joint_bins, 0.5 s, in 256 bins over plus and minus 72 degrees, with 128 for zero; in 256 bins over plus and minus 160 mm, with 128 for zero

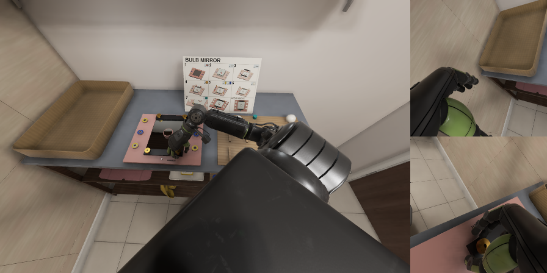R joints 11 43 -23 113 70 -74 -44, 371 -180 44, 1 0 -100, 25 97 1, 33, tips 16 23 125, 24 70 125, 6 72 125, -10 40 66, -21 39 60. L joints 114 62 -73 111 86 -97 48, 439 274 451, 0 0 -100, -100 0 0, 96, tips 15 12 123, 21 -106 124, 4 -106 125, -13 -107 122, -28 -104 102. Torso joints 461. Base. Head -44 55. Camera 72 -49 619, 41 -40 -82, -69 -72 0

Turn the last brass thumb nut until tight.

139 121 122 119 125 125 128 85 128 128 128 128 128 128 128 128 128 128 128 128 128 128 128 128 128 128 128 128 128 128 255 128 128 128 128 128 128 128 128 128 128 128 128 128 128 128 128 128 128 128 128 128
